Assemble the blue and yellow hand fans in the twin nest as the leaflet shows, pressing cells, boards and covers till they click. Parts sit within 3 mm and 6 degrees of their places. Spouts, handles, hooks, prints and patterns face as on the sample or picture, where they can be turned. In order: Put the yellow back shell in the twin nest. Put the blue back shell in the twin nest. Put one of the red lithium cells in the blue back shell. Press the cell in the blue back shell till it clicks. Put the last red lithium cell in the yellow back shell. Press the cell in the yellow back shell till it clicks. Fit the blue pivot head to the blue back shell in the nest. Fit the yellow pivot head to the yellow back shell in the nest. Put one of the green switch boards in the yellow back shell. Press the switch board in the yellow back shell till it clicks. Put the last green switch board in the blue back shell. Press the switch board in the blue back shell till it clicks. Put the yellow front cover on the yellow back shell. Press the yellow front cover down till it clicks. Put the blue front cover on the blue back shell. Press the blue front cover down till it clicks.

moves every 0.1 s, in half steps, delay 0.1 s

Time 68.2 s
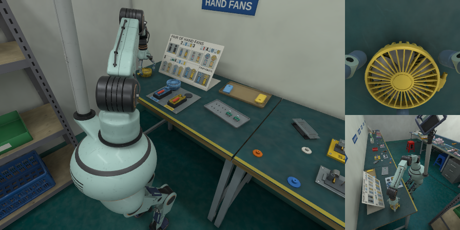C539 R451628546500600501401500485091t500447647i547527647m454527647e456537464

Rt500501500i496498500m504498500
Rt500499500i496498500m504497500
Rt500501500i498499500m502499500
Rt500507499i493496499m507496499
Rt500512498i487493498m513493498
R500498500t500512499i485492498m515491498
R500488500t500511499
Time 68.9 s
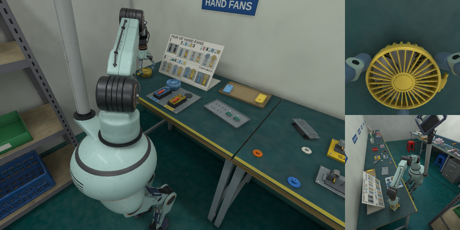C539 R451628546500600501401500485084t500451646i543525646m456526647e456537464

R500476498500498502500
R509456491500496502500
R522440480500496500500
R543440459500494500500
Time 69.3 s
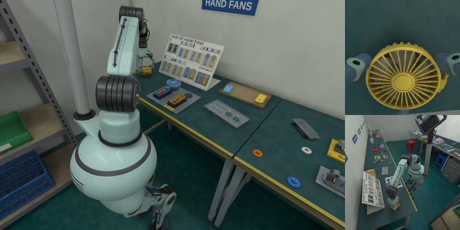C539 R452621544499600501401500483083t500452646i543525647m456525647e457531461

R561450440500492500500
R570464429500492500500
R575478426498490500500
R577488424498490500500
